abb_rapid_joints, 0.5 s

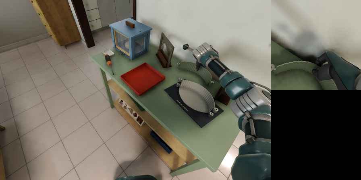R joints 63 45 -59 57 28 -70 69, 701 -466 43, 7 -10 -99, 59 -80 12, 0, tips 15 41 124, 24 52 125, 6 53 125, -10 41 58, -21 40 53. Torso joints 626. Base. Camera 130 -11 562, 63 -5 -78, -8 -100 0
MoveAbsJ [63.3,44.6,-59.4,56.8,27.8,-69.5,69.4], vmax, fine, tool0;
g_MoveTo 0.0;
Set_thumb [15.0,41.3,123.7];
Set_index [24.3,52.5,125.5];
Set_middle [5.7,53.4,125.0];
Set_ring [-9.7,40.9,58.0];
Set_little [-21.4,40.1,53.0];
Set_torso [626.3];
Set_base [0.0,0.0,0.0];

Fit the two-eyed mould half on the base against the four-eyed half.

MoveAbsJ [67.2,46.4,-60.0,59.9,30.1,-73.7,67.3], vmax, fine, tool0;
Set_thumb [19.2,70.8,108.4];
Set_index [19.8,37.6,118.6];
Set_middle [4.5,39.2,117.0];
Set_ring [-9.7,41.7,56.8];
Set_little [-21.4,41.3,50.7];
Set_torso [627.2];
